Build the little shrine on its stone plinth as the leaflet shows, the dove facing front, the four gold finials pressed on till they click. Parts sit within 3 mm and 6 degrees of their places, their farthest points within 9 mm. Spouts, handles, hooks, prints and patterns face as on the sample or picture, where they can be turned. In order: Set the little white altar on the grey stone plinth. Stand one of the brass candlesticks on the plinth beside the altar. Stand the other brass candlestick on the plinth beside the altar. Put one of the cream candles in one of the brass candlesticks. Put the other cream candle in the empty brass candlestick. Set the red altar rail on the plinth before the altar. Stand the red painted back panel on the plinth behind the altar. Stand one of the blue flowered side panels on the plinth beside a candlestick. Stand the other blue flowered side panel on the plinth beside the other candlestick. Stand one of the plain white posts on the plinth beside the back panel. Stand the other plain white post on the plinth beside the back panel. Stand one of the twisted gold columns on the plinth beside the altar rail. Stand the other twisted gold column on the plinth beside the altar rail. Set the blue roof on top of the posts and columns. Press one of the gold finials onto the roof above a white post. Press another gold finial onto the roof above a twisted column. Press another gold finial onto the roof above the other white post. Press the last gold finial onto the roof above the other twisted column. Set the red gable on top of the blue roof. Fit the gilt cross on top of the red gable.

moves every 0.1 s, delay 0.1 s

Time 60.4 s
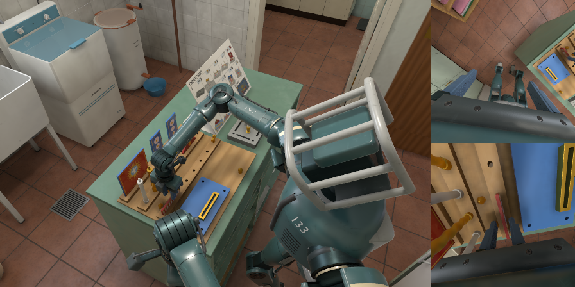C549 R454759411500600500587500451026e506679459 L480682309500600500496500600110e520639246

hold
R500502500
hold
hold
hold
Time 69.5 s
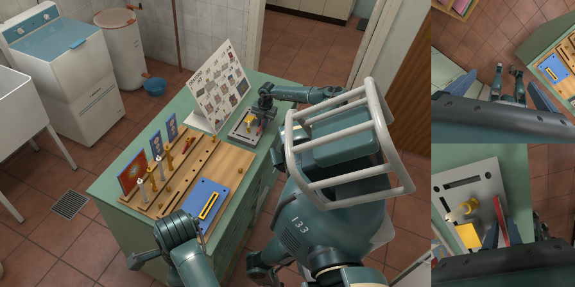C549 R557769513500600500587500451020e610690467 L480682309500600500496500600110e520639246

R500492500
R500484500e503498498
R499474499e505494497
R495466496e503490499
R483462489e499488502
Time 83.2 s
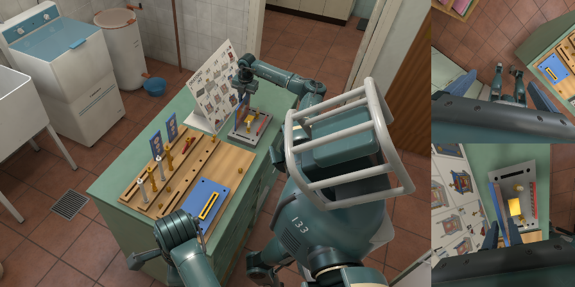C549 R534739525499600500587501451021e592690478 L480682309500600500496500600110e520639246

R491474497500510499500
R483481494500519500500
R476491492500526500500e484501505
R472497491500530500500
R471501490500531500500
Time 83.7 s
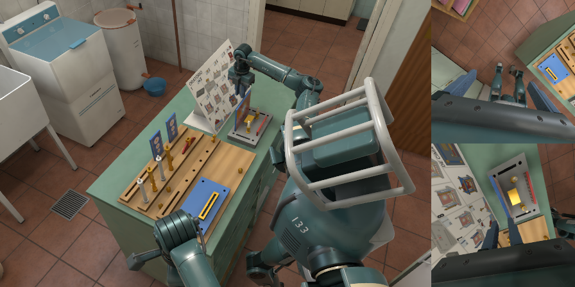C549 R527729523500600500569500427021e585688480 L480682309500600500496500600110e520639246

R471502490501532500500
R471502490501532501500
R471502490500532501503
R471503490500532501500
R471503491500533500500
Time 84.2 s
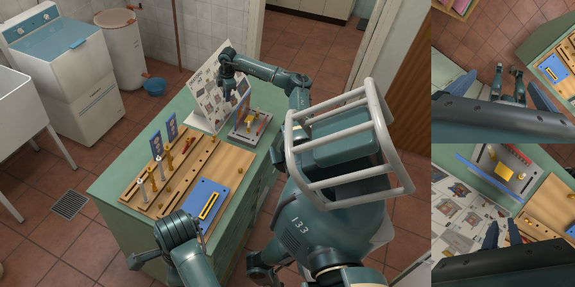C549 R511730518500600500517500402024e575685483 L480682309500600500496500600110e520639246

R471502491500533500500
R471502490500532501500
R471502490500532501500
R472502490500532500500
R472502491500532500500
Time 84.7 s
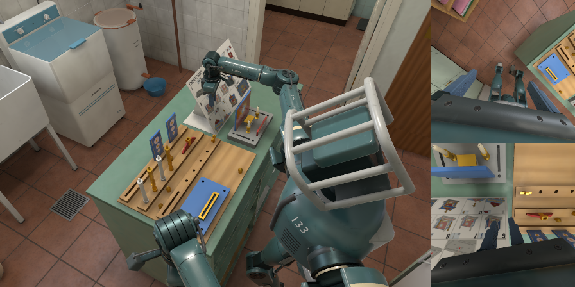C549 R495731513500600500459500409024e562682484 L480682309500600500496500600110e520639246

R471502491500532501503
R471502490500532501500
R471501490500532500500
R471500490500532500500
R471499490501532501500e473494493
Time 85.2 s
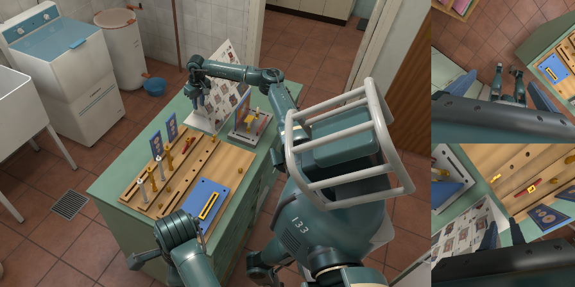C549 R480732508500600499415500447027e548680482 L480682309500600500496500600110e520639246

R471498490501532501500e474493492
R471496490500532501500e472492491
R471495490500532500500
R471494489500532500500
R473495489500531500500
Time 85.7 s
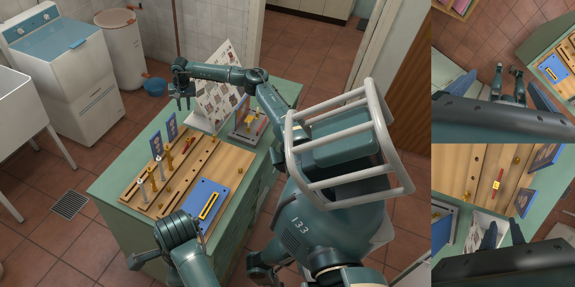C549 R464730503500600499400500502027e533676477 L480682309500600500496500600110e520639246

R475497490500529501500
R479500492500523501500
R484504494500518501500
R489506496500512500500
R494508498500507500500
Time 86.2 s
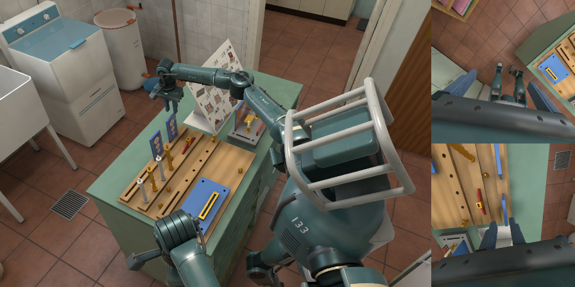C549 R453730499499600499411500545027e522676472 L480682309500600500496500600110e520639246

R497507499500503500500
R499505500
R499504500500501500500
hold
R500501500
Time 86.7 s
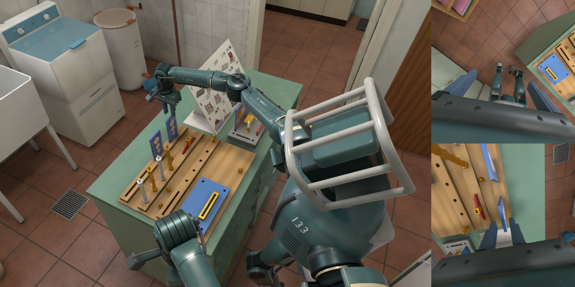C549 R451733499500600499413500550027e521677471 L480682309500600500496500600110e520639246

hold
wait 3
R501504499500499500500
R501508499
R501511499
R501513500
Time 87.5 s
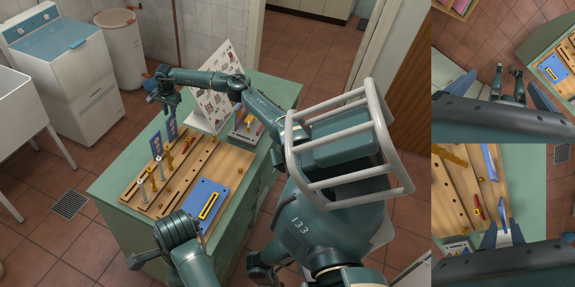C549 R452735498500600499413500549027e521678472 L480682309500600500496500600110e520639246

R501514500
R500514500
R499511500
R500508500
R500504500
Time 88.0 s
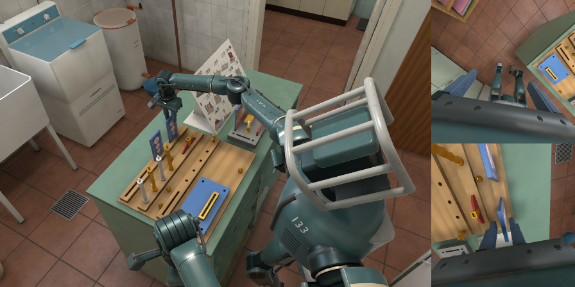C549 R452742498500600499413500549027e521680472 L480682309500600500496500600110e520639246

hold
hold
R500500500500500500473
hold
hold
hold
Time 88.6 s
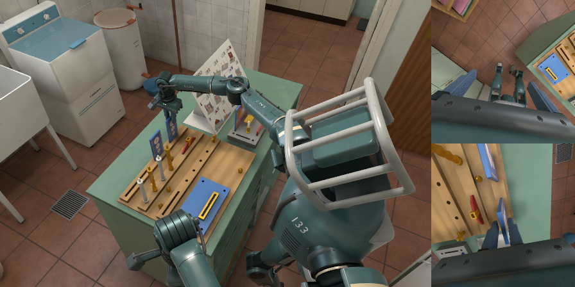C549 R452743498500600499413500549012e521681472 L480682309500600500496500600110e520639246

hold
hold
R500499500
R500495500
R500490500
R500486500
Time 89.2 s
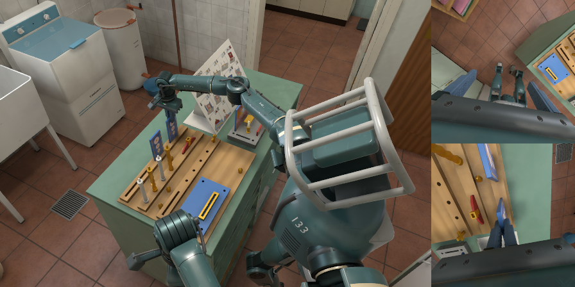C549 R452741499500600499413500549008e521680472 L480682309500600500496500600110e520639246

R501483499
R504479497500499500500
R510474495500497500500
R523471493500493500500
R536471493499489500500
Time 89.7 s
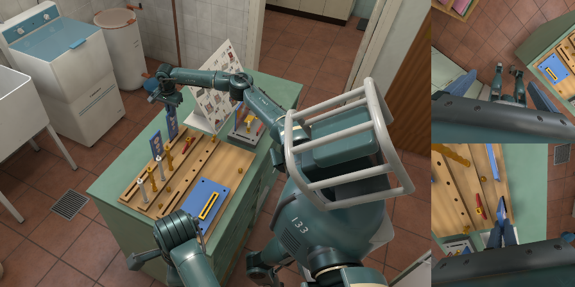C549 R455730497500600499411500546008e529676476 L480682309500600500496500600110e520639246

R546477495499485499500
R551485496499483499500
R553491497499482499500
R554493498499482499500
R554493498499482499500
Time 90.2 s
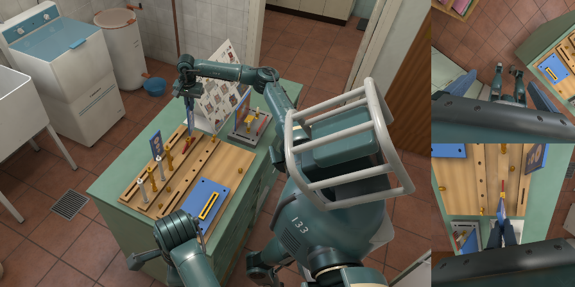C549 R480721494500600499402500519008e555680483 L480682309500600500496500600110e520639246

R553493498499482499500
R553493498499481499500e543519498
R553494499498481499500e542515496
R553495499498481499500e546505493
R553495501499482498500e549496490
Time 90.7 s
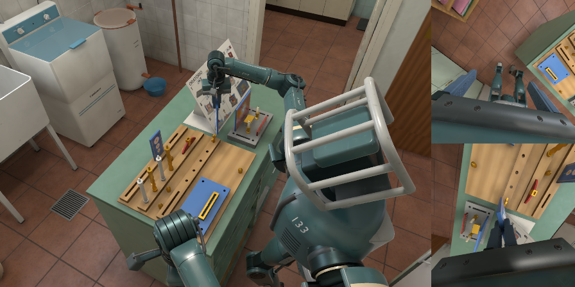C549 R508718493501600498401500486008e580687482 L480682309500600500496500600110e520639246

R550494505499482499500e546487488
R546494511499482499500e543482486
R542495519499482499500e536477485 Le501499500
R537496526499482499500e528473486
R533497535499482500500e519470488
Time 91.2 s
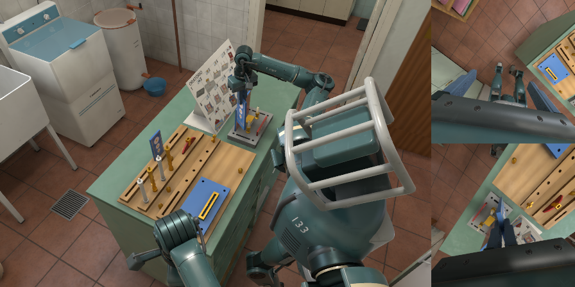C549 R533715498503600497411501454008e601677474 L480682309500600500496500600110e520638246

R529497542499482500500e510470491
R527497547499482500500e500480497
R525498549500482499500e493494503
R523501550500482499500e487501507
R522506549500482500500e484503509
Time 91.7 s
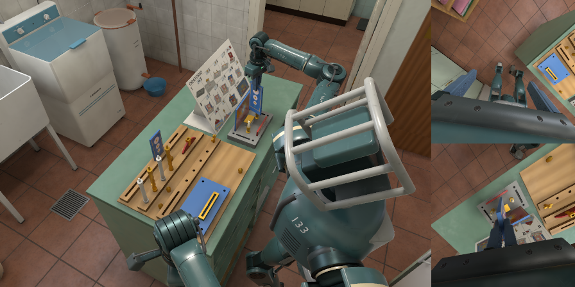C549 R548713520504600496431500428008e600669473 L480682309500600500496500600110e520638246

R518517544500484500500e482506510
R514529537500486499500e482511510
R507535526500490499500
R501535515500495500500
R498529506500498500500
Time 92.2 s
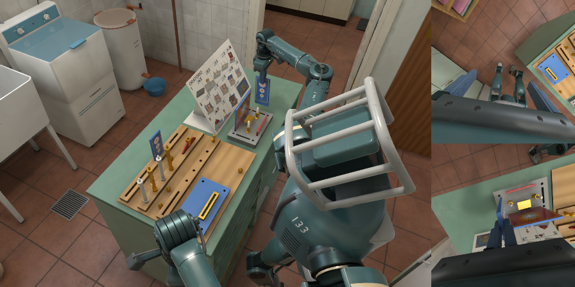C549 R556725539504600496450499414008e592673478 L480682309500600500496500600110e520638246

R497522502
R498515501
R498511501
R499507500
R499505500500499500500
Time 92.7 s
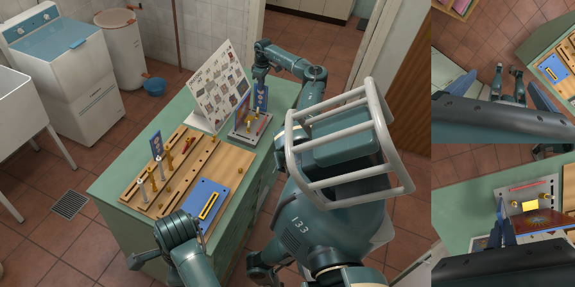C549 R555735541505600496450499413008e590675478 L480682309500600500496500600110e520638246

R499503500
R499502500
hold
hold
hold
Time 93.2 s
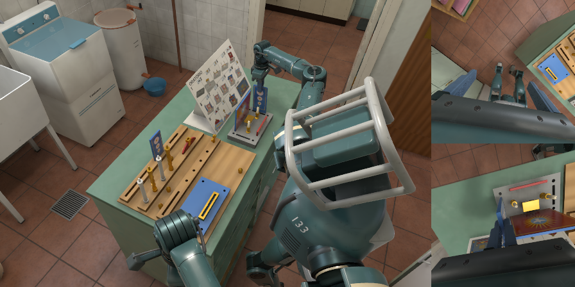C549 R555736541504600496451499413008e590676479 L480682309500600500496500600110e520638246

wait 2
R500501500
R500503499
R500505499
R500505500
R499504501501500501500
R499503500501500502500
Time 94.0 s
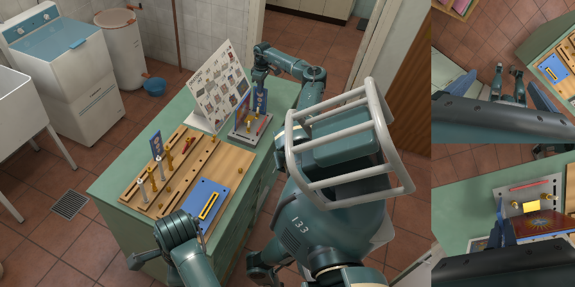C549 R555738541504600496451499413008e590676479 L480682309500600500496500600110e520638246

R500503500501500502500
R501503499501500503500
R502503499501500503500
R503503498501500503500
R502504499
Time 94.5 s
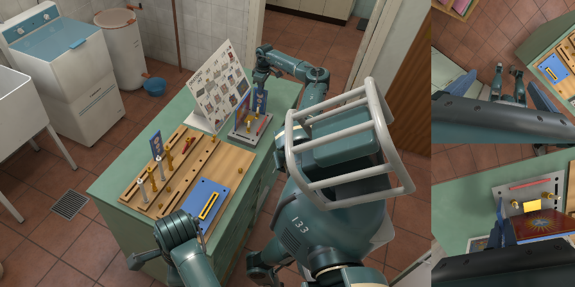C549 R556740540500600499451499413008e594677477 L480682309500600500496500600110e520638246

R501505499
R501505500
R500505500
R500504500
R500504499e501506500
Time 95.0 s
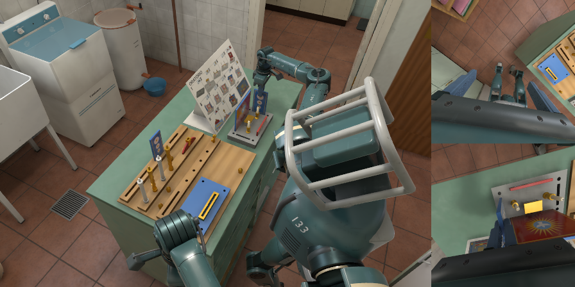C549 R556743540499600499451499413008e594677477 L480682309500600500496500600110e520638246

R501503499e502504499
hold
R500503500
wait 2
R500502500
R500500500500500499513
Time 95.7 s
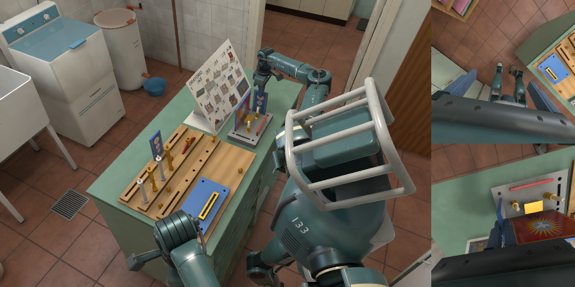C549 R556743540499600499451499413008e595678477 L480682309500600500496500600110e520638246

hold
hold
hold
R500499500
R500493500
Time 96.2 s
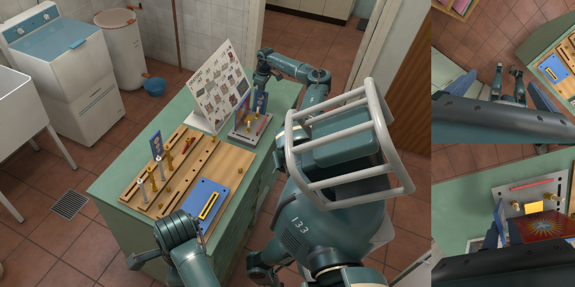C549 R556743540500600499451499413021e595678477 L480682309500600500496500600110e520638246

R500484500
R500475500
R497471498500501500500
R483476490500506500500
R468485481500512500500e496496501
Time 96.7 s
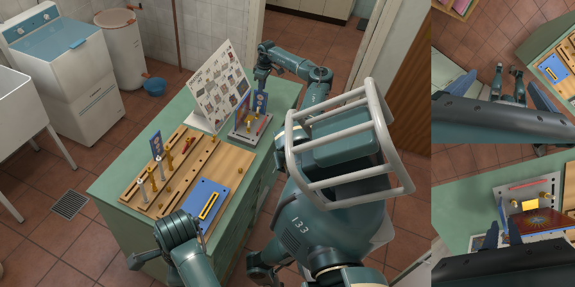C549 R555732539499600500450499414021e595674476 L480682309500600500496500600110e520638247

R458493475499516500500e492501503
R453498472499518500503
R451502471500519501500
R451503470500519501500
R451502471500519500500
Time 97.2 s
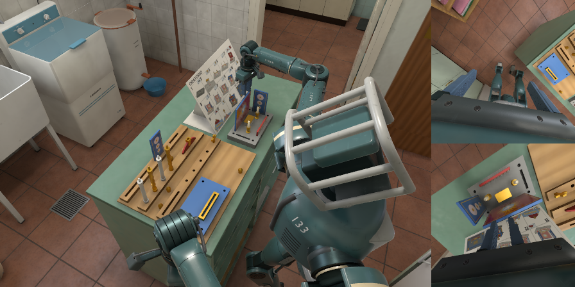C549 R529729525499600499424499435024e588674479 L480682309500600500496500600110e520638246

R452503471500519500500e474507508
R452503471500519500500
R451502471500519500500
R451502471500519500500
R451503470500519501503
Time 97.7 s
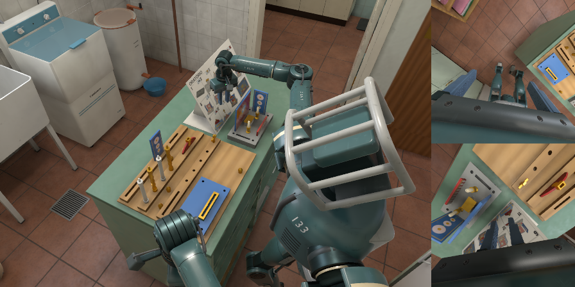C549 R505730511500600500408500462024e572677483 L480682309500600500496500600110e520638246

R452503471500519501500
R452502471499519500500
R452501471499519500500
R451500471500519500500
R451498471500519500500
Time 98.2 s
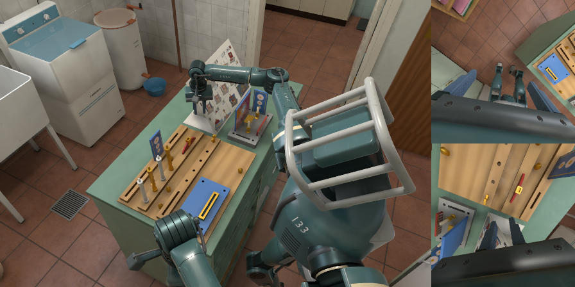C549 R479732497500600499400500495027e550682483 L480682309500600500496500600110e520638246

R452497471500519500500
R452495471501519501500
R452494471501518501500
R454495472500518500500e453500476
R458497475500517500500e458495475
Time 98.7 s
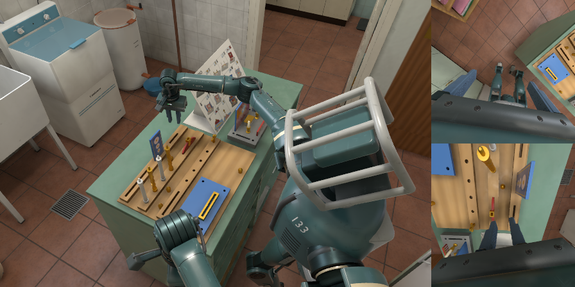C549 R453729482500600499404500529027e524685473 L480682309500600500496500600110e520638246

R465500480500513501500e466498477
R474503484500510501500e475501481
R484507490500507500500
R490507494501504500500
R495507497
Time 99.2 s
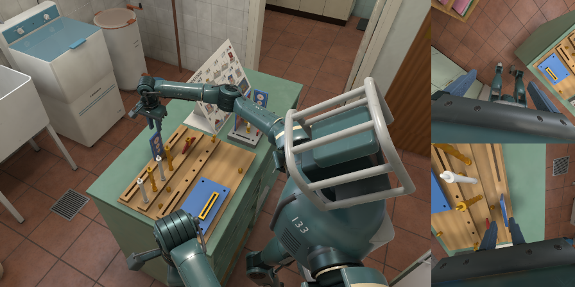C549 R438731473500600499412501548027e512685464 L480682309500600500496500600110e520638247

R497506499500501500500
R499504500
R500503500
R500501500
hold
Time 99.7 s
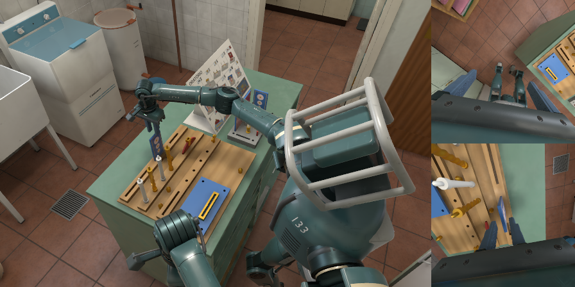C549 R437733473500600499413501549027e511685464 L480682309500600500496500600110e520638246

hold
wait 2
R501504500
R501508499500499501500
R501511499
R500513499
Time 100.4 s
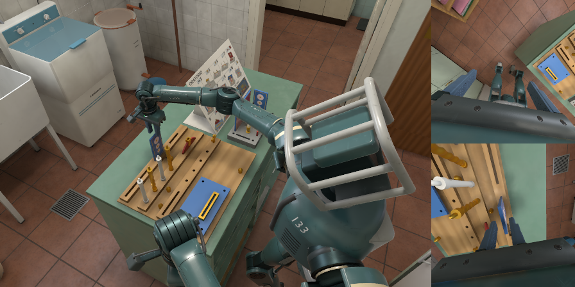C549 R438736472499600499413500549027e512687464 L480682309500600500496500600110e520638246

R500514500
R500514500
R500511500
R500508500
R500504500
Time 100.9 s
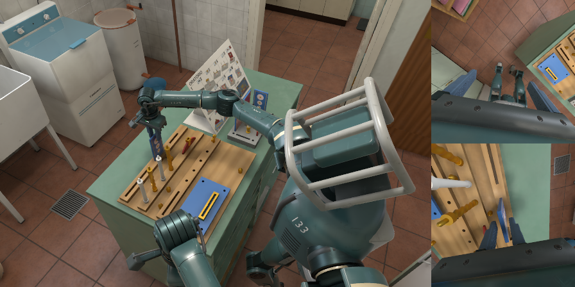C549 R438742473499600499413500549027e512689464 L480682309500600500496500600110e520638246

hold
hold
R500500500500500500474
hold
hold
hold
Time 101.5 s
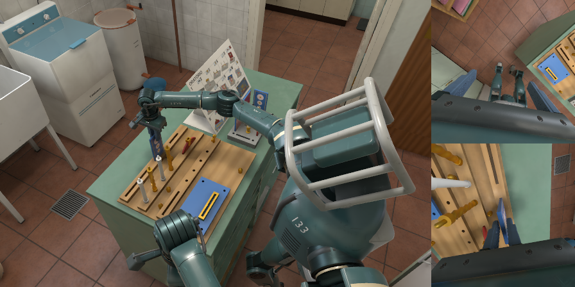C549 R437742473499600499413500549009e512689464 L480682309500600500496500600110e520638246

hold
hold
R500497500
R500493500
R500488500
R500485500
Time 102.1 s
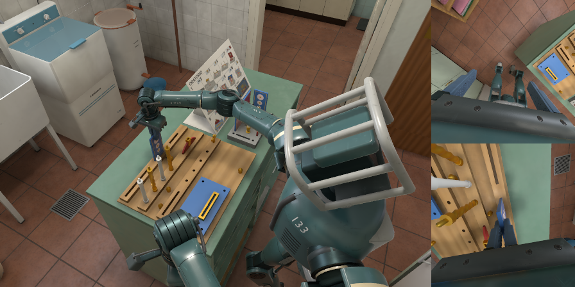C549 R437740472499600499413500549009e512688464 L480682309500600500496500600110e520638246

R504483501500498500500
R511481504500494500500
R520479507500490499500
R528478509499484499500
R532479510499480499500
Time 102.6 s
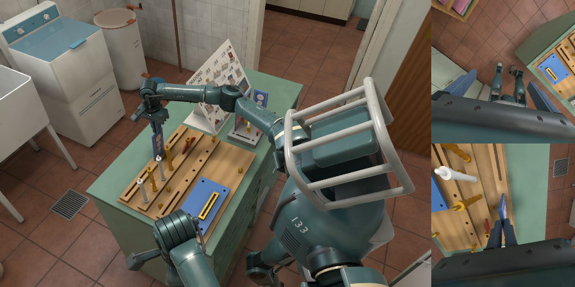C549 R443731474500600499408500540000e519685470 L480682309500600500496500600110e520638246

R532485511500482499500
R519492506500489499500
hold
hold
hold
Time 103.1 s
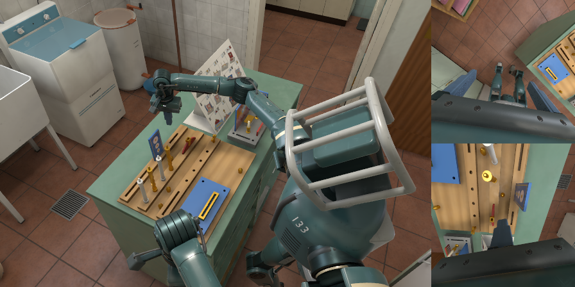C549 R454725477501600499402501520000e527684475 L480682309500600500496500600110e520638246

hold
R498496499500501500510
R493494498500504500527
R485501496500509500500
R477510494500513500523
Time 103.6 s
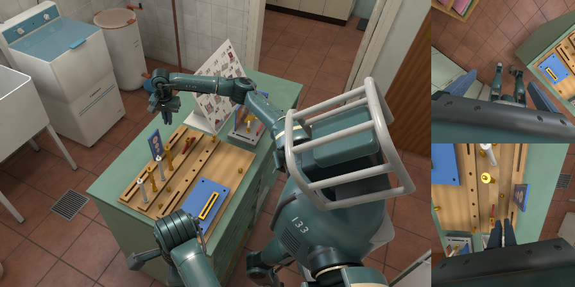C549 R452724477501600499403501524016e524683473 L480682309500600500496500600110e520638246

R472510493501515501500
R472506492501515501500
R478506493500512501500
R485509495500508500500
R492510498500504500500
